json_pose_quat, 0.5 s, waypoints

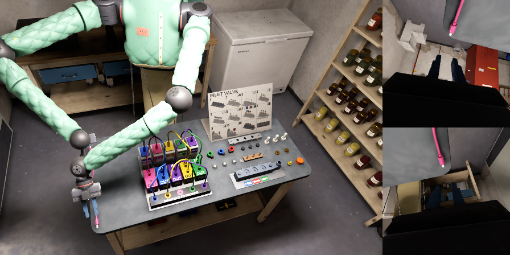R 602 -304 105, -56 -23 -80, 37 -93 0, 26. L 984 -165 106, 66 25 -71, -35 94 0, 26. Base. Camera 1397 199 1210, -65 3 -76, -4 100 8
{"right": {"position": [0.602, -0.304, 0.105], "rotation": [0.062, 0.930, 0.179, -0.314], "gripper": 0.026}, "left": {"position": [0.984, -0.165, 0.106], "rotation": [0.377, -0.166, 0.909, 0.067], "gripper": 0.026}, "base": [0.000, 0.000, 0.000]}

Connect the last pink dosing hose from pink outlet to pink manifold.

{"right": {"position": [0.602, -0.304, 0.016], "rotation": [0.057, 0.935, 0.163, -0.311]}, "left": {"position": [0.982, -0.163, 0.016], "rotation": [0.380, -0.161, 0.908, 0.066]}}
